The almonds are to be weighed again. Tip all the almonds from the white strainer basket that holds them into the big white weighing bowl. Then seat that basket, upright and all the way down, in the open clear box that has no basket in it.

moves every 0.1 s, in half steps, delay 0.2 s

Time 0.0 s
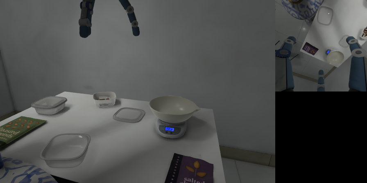C520 R478503366500600500530500595142t500418647i571541647m429541647e425466310

hold
R497504511502498501500t500506500i495497500m505497500
R494512531504494501500t500512500i490494500m510494500
R491522555505490503500t500511500i490494500m510494500
R486532573508486506500t500509499i491495499m509495499
R484542588510484507500t500506500i491495500m509495500
R483548599512482507500t500505500i490495500m510495500
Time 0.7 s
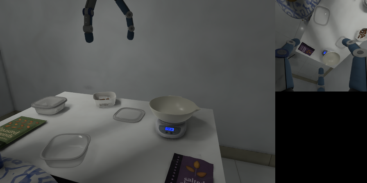C520 R476507376497600504524497597120t500431647i559534647m441534647e428467314

R480554606512482507500t500506500i490494500m510494500
R480560606512482507500t500507500i490494500m510494500
R480562604512482507500t500508500i490494500m510494500
R481564601510484507500t500508500i490494500m510494500
R481566601510484507500t500508500i490494500m510494500
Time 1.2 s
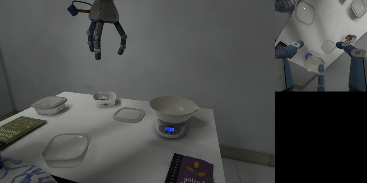C520 R470522403489599512508489599090t500442647i544525647m456525647e438471326

R483570601510484507500t500508500i490494500m510494500
R482572597511484509500t500508500i495497500m505497500
R483574594511484509500t500511500i496498500m504498500
R483576594510484507500t500512500
R483580592510484507500t500504499i492495498m508495498
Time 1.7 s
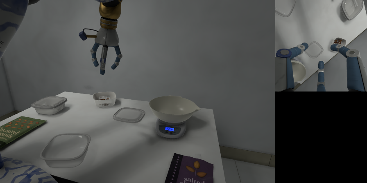C520 R465540430479596517494482598064t500455647i533519647m467519647e449483343

R484584590511484509500t500513496i480488492m520488492
R485586585509486510500t500503499i497498499m503498499
R487582579509486508500t500500501i507504502m493504502
R490576567508488506500
R494566550506490505500i507504502m493504502
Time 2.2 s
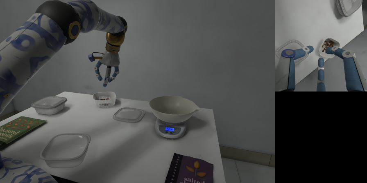C520 R460562453469593519482474595044t500466645i524514645m476514645e455504363

R495552535505494503500
R497530520
hold
R501502502500500500500
hold
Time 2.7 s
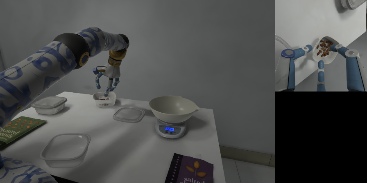C520 R459573461466592521478471593056t500464646i531518647m469518647e455517371

R500500500
Ri499500500m501500500
R498504501t500505500i495497500m505497500
R497516503
R495528506t500505500i495497500m505497500
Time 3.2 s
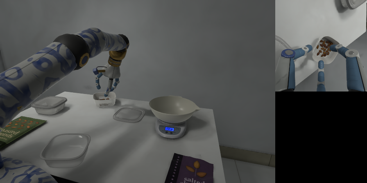C520 R459573461465592520478471593053t500465646i530517647m470517647e455517371

R496538507t500504500i495497500m505497500
R497542505t500504500i495497500m505497500
R498542501t500504500i495497500m505497500
R499534498t500504500i495497500m505497500
R499526498t500504500i495497500m505497500
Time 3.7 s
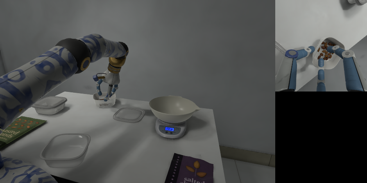C520 R458583462465592520478471593036t500473646i522513647m478513647e456520372

R499514498t500504500i495497500m505497500
Rt500504500i495497500m505497500
R500500500t500504501i495497500m505497500
Rt500504501i495497500m505497500
Rt500505500i495497500m505497500
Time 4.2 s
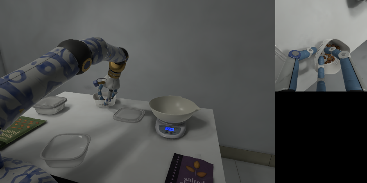C520 R458587462465592520478471593021t500479647i515508647m485508647e456521372

Rt500506500i495497500m505497500
Rt500506499i495497499m505497499
Rt500506499i494497499m506497499
Rt500506500i495497500m505497500
Rt500501500i499499500m501500500
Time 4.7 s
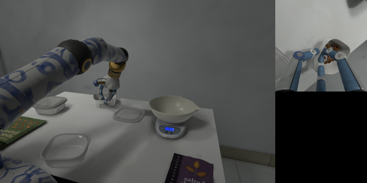C520 R458587462465592520478471593004t500487647i508504647m492504647e456521372

Rt500506496i492495494m508495494
Rt500512493i484491488m515491488
Rt500515491i480489485m519489485
R501490498i481489486
R503476497t500514492
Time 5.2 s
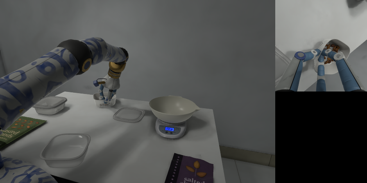C520 R458587462465592520478471593000t500490646i506503646m494503645e456521372

R515460487
R528448475502498501500
R547444460502494501500
R562446447502490501500
R572454438501488502500
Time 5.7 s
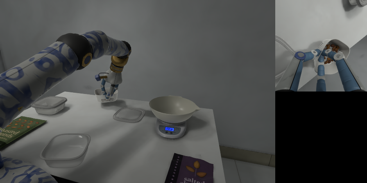C520 R464576457465591521477470592000t500490645i505503646m495503645e459515367

R574460431501488502500
R573468427502486501500
R572470423502484499500
R569472422499484498500
R567474420498482494500
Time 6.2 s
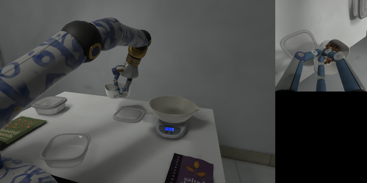C520 R483566439462591518466468588000t500490645i505503646m495503645e468509356

R564474419497480490500
R564470419496480487500
R565468423493480483500
R568466424494478479500
R568468433495478474500
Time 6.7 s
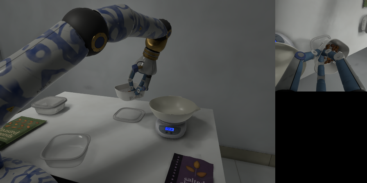C520 R501559418468594510449474582000t500490645i505503646m495503645e473503346

R568468439494478473500
R567470451496476470500
R568472462497478468500
R568474470497478468500
R567476481499480467500
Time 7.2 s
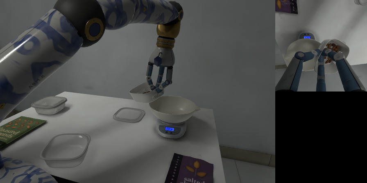C520 R520551403492600503428492569000t500490645i505503646m495503645e472498340

R568480491501480466500
R568482497503480466500
R566486504504480470500
R559490508504482472500
R547494511504486478500
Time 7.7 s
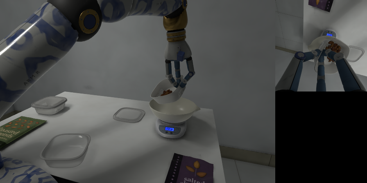C520 R539546400519598505418514555000t500490645i506503646m495503645e471496339

R534496511503492482500
R523498508503496489500
hold
hold
R501500504501500498500
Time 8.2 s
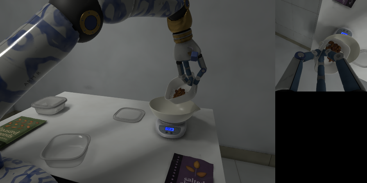C520 R548545402531595509416523549000t500490645i506503646m495503645e472496339

R510498514502500491500
R520498526504500484500
R528500538507502475500
R528502540507504467500
R515500531506506463500
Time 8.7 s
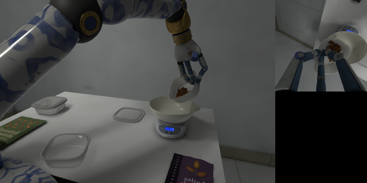C520 R552545407542590511419531550000t500490645i506503646m495503645e471497341

R496502516506506463500
R487504506507504460500
R482506501506504463500
R481508499505504465500
R481508499505504465500e438478524
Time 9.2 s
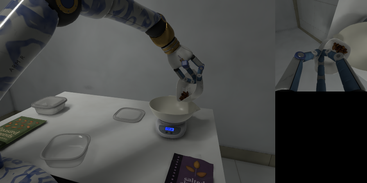C520 R553546411570570513436553556000t500490645i506503646m495503645e459487341

R479508498505504467500
R477508498506504469500m518489487
R476510495506502469500
R474510495506502469500
R471510494508502469500
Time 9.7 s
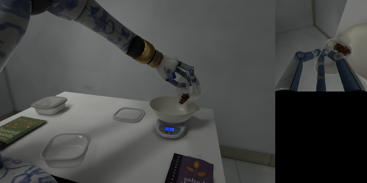C520 R548548411588546514456566561000t500490645i506503646m495503645e444483348

R471510494508502469500
R471506494508500469500
R471506494508500469500
R471508494508500469500
R471508494508500469500
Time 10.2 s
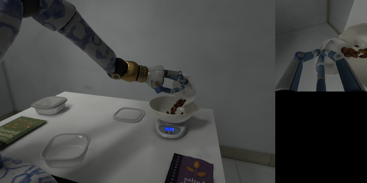C520 R540549409597519516475571566000t500490645i506503646m495503645e437485354

R474510495506500469500
R476510495506502471500
R480510495506502477500
R486508496505500482500
R493504498
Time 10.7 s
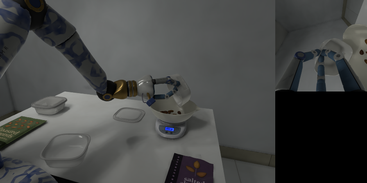C520 R533551408598492516494571570000t500490645i506503646m495503645e436492362

hold
hold
hold
R506488500498500507500
R513474501497500518500
R518462499494500529500
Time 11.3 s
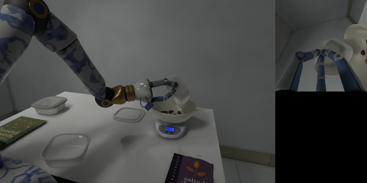C520 R533551408598489516496571571000t500490645i506503646m495503645e435493363

R520456498492498536500
R517454493489494543500
R509454489489492547500
R501460483489490547500
R493466483487490548500
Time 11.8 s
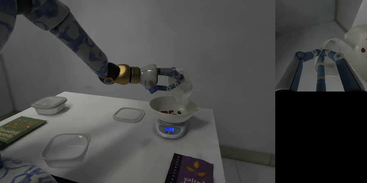C520 R537542407596520518473571565000t500490645i506503646m495503645e434479345

R486476479486488546500
R479482477486486546500
R471490473484484544500
R461500472482484545500
R452508470480484545500
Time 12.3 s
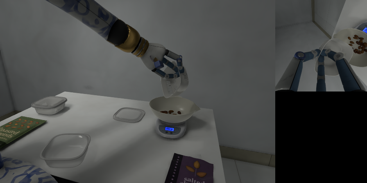C520 R534536401578559522439560552000t500490645i506503646m495503645e435471329

R443516469480484545500
R432524467478482546500
R425530465475482545500
R419536463475482545500
R412542461473482543500
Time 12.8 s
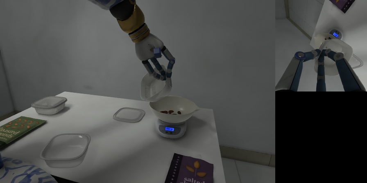C520 R518540394546587519413539531000t500490645i506503646m495503645e437470322

R403546459472482541500
R398552457470482540500
R395556453470484540500
R395560453469486538500
R395560453470488534500
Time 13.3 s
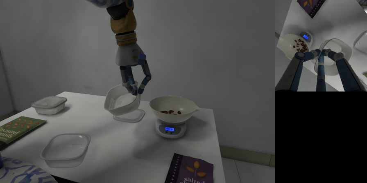C520 R493551383511599502401511509000t500490645i506503646m495503645e436470321

R399560452472490531500e499504517
R408556454473492529500
R419552459476494524500
R439540463482496518500
R457528473489498512500
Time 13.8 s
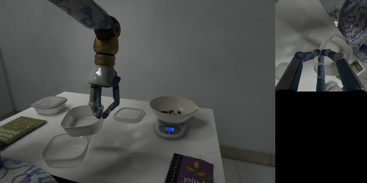C520 R467566371485597479401485500000t500490645i506503646m495503645e436470324

R477514486493500506500
R492506494
hold
hold
R494510502498502501500
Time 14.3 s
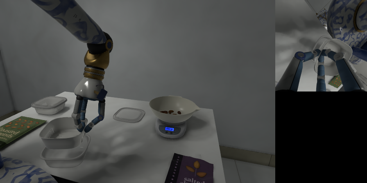C520 R459571366479594472402478500000t500490645i506503646m495503645e436470325

R490522503497504497500
R488532503499504488500
R490536503500502479500
R492534500500502479500
R496530499500500485500
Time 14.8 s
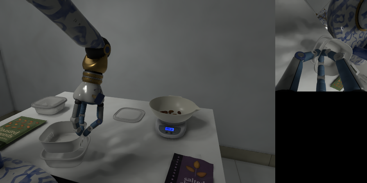C520 R457576367484594471401484503000t500490645i506503646m495503645e436471327

R500522500
R500516500
hold
hold
R500500500
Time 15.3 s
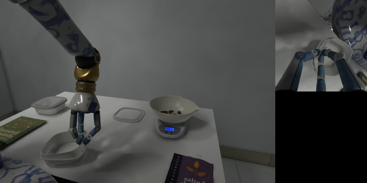C520 R457583367492595471400493503000t500490645i506503646m495503645e436471328

hold
Rt500511494i486492490m514492490
Rt500504498i495497497m505497497
R500502500t500499500i501500500m499500500
Rt500499500i501500500m499500500
R500498500t500498500i501501500m499501500
R500488500t500498500i502501500m498501500
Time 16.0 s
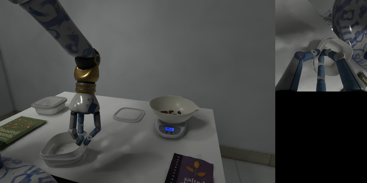C520 R457583367492595471400493503002t500488646i507504646m493504646e436471328

R502472499t500494500i506503500m494503500
R504454499t500488500i512507500m488506500
R506440500t500484501i515509501m484509501
R510426499499502498500t500482501i517510501m483510501
R516416499t500482500i517510500m483510500
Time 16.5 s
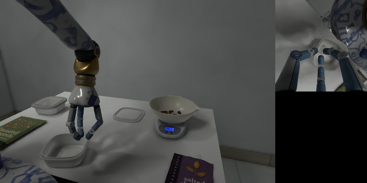C520 R458574367492595471400493503027t500476646i518510646m483510646e433470324

R523420500t500482500i517510500m483510500
R525428501t500483500i516510500m483510500
R525444499t500483500i516509500m484510500
R520460498i512507500m488507500
R513478501t500495500
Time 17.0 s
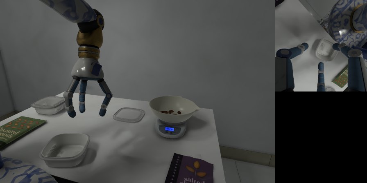C520 R463554367493596471400494504085t500447647i543525647m457525647e429468319

hold
hold
hold
hold
hold
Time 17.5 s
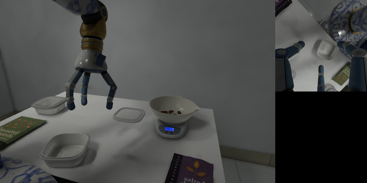C520 R465552367493595471400493504099t500442647i550529647m450529647e430468319

hold
hold
hold
hold
hold
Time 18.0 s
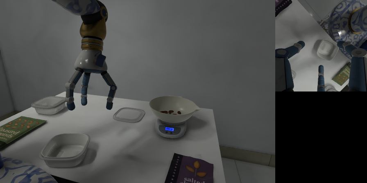C520 R465552367493595471400493504099t500442647i550529647m450529647e430468319

done
